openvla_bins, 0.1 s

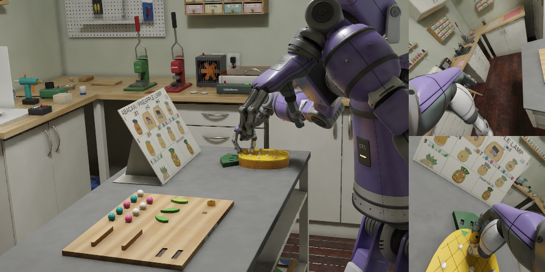R 154 51 2305, 5 96 26, -89 -8 45, 30, tips 15 25 124, 23 70 126, 6 69 125, -10 41 66. L 129 -19 1160, 4 97 26, 93 -13 35, 96, tips 15 12 123, 21 -106 124, 4 -106 125, -13 -107 122. Base. Camera 1569, -4 -96 -26

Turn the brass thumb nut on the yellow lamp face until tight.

128 128 128 127 103 122 79 128 128 128 128 128 128 128 128 128 128 128 128 128 128 128 128 128 128 255 128 128 128 128 128 128 128 128 128 128 128 128 128 128 128
